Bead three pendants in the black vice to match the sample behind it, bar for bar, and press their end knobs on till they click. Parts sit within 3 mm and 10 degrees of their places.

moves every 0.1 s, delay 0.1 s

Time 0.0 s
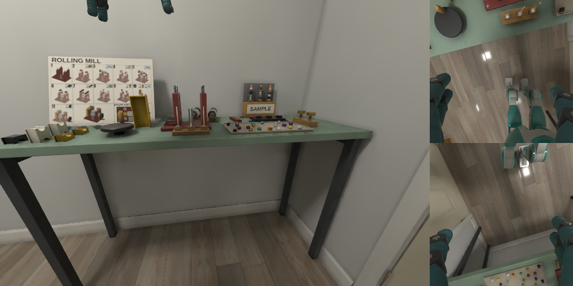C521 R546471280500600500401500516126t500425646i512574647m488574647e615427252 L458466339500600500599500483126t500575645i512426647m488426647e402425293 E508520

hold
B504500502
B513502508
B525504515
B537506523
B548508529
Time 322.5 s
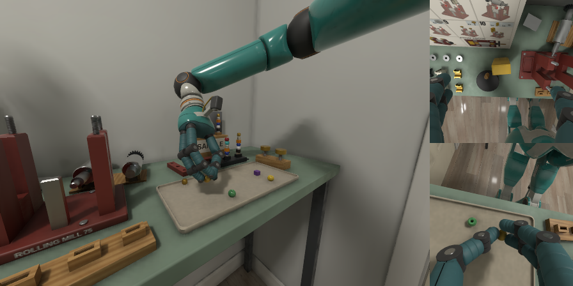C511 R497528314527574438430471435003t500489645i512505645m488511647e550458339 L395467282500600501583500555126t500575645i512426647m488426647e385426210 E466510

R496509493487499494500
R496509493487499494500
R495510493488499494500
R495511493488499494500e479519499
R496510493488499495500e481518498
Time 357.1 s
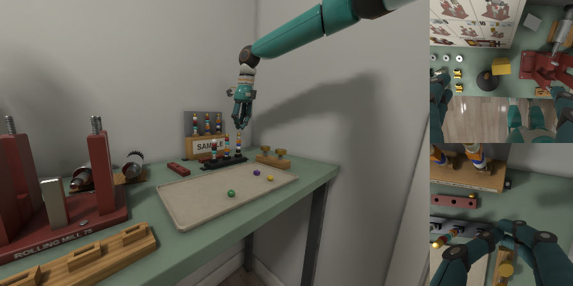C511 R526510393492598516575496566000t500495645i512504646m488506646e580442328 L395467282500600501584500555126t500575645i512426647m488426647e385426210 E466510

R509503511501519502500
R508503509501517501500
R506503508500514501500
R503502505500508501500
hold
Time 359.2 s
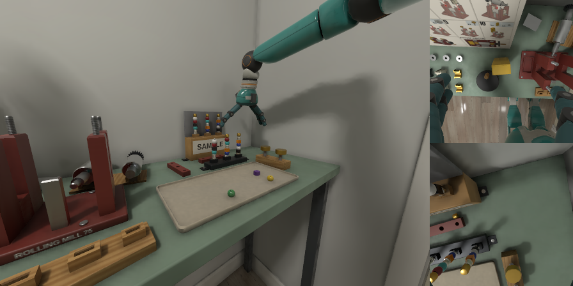C511 R530513398496598518593497536126t500407634i512592635m488593635e578443329 L395467282500600501583500555126t500575645i512426647m488426647e385426210 E466510

R496513499496507497500t500506505i500491506m500492505
R496515498496508497500t500507505m500492505e484501506
R496516498496508497500t500506503i500496502m500495503e484501505
R495517497497506498500t500516507i500489505m500487506
R496517497t500501501i500498501m500499501
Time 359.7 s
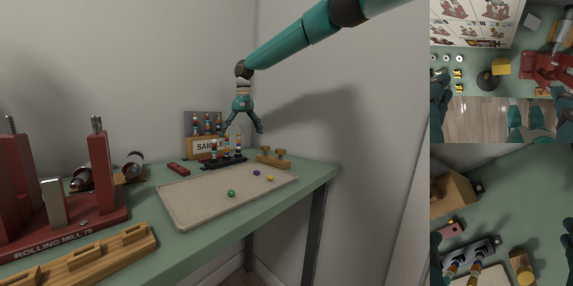C511 R528520397503599511597495524126t500417641i512583641m488583641e570444332 L394467282500600501583500555126t500575645i512426647m488426647e385426210 E466510

R496516498500501500500
R495515498t500494497m500504498
R496514498i500502499
R497511499t500499499
R499508499
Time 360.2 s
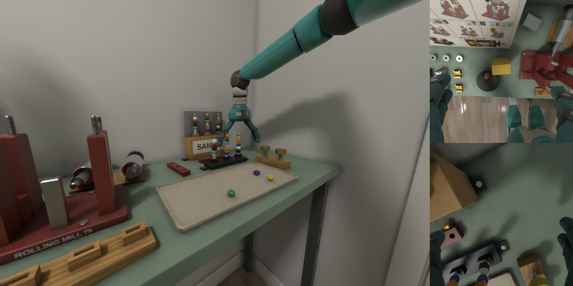C511 R525528396503599511597494523126t500417641i512582642m488582642e568447334 L394467282500600501584500555126t500575645i512426647m488426647e385426210 E466510

R499505499
hold
hold
hold
R494505499
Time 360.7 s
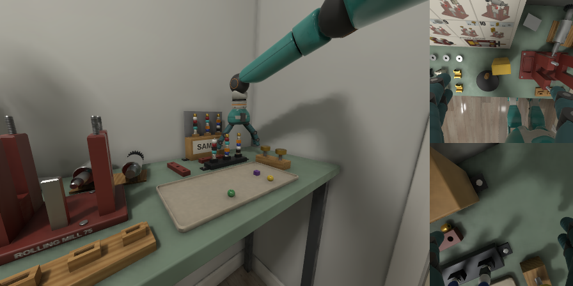C511 R525530395503599511597494523126t500416640i512582642m488582642e568448334 L395467282500600501583500555126t500575645i512426647m488426647e385426210 E466510

R488509497
R487510496
R490509496
R494509497
R497510498
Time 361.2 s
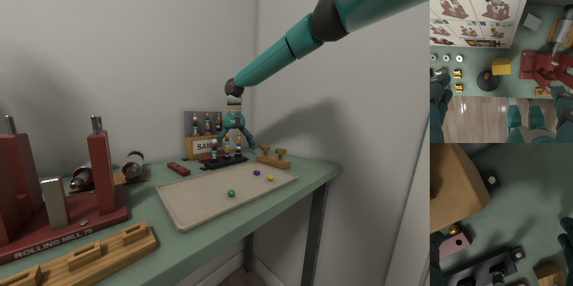C511 R519536394503599511597494523126t500416640i512582642m488582642e565449335 L395467282500600501583500555126t500575645i512426647m488426647e385426210 E466510

R499509500
R500507500
R502504501
R504502501
R505500502
